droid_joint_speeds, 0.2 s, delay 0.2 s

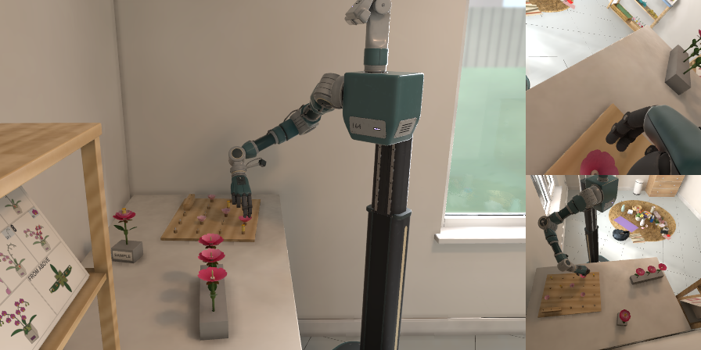R joints -51 48 33 93 102 -66 -94, 212 -450 70, 0 1 -100, 54 84 1, 57, tips 15 11 124, 24 83 126, 7 83 125, -10 40 66, -21 39 59. Torso joints 847. Base. Camera 1376 856 727, -67 -69 -28, -72 69 0

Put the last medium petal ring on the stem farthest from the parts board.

[0.01, 0.01, -0.01, -0.02, 0.00, 0.00, 0.00, 0.41, 0.000, 0.000, 0.000, 0.000, 0.000, 0.000, 0.000, 0.000, 0.000, 0.000, 0.000, 0.000, 0.000, 0.000, 0.000, 0.000, 0.000, 0.000, 0.00]
